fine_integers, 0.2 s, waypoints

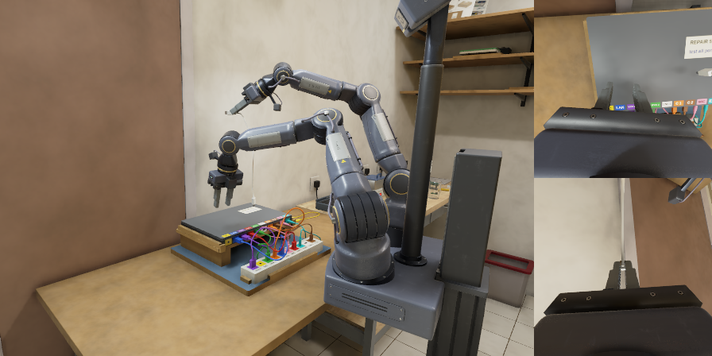R 635 -17 522, 77 25 -59, -30 95 0, 9. L 578 120 208, 25 -8 -97, -31 -95 0, 36. Base. Camera -185 984 543, 54 -81 -21, -83 -56 2
63504,-1662,52220,-3380,21804,1742,872,57782,11967,20766,30355,-4788,3995,3572,0,0,0

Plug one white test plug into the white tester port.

63546,-1715,52203,-3381,21806,1741,0,57831,11866,20736,30309,-4782,4079,3572,-45,6,-1
